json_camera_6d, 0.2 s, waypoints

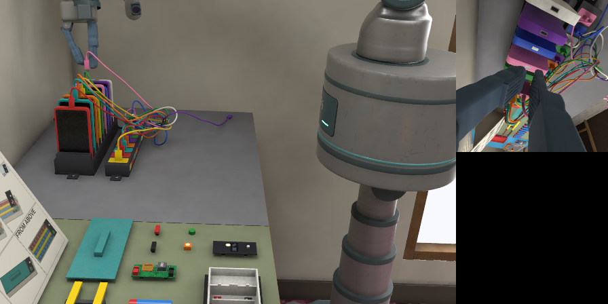R -340 -216 1266, 5 99 9, 99 -6 12, 10. Base. Camera 539, 4 -91 -40
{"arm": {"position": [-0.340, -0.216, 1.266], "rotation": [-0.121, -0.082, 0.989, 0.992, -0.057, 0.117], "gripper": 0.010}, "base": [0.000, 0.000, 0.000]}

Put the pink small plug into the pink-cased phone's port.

{"arm": {"position": [-0.339, -0.205, 1.271], "rotation": [-0.116, -0.095, 0.989, 0.991, -0.073, 0.109], "gripper": 0.000}, "base": [0.000, 0.000, 0.000]}
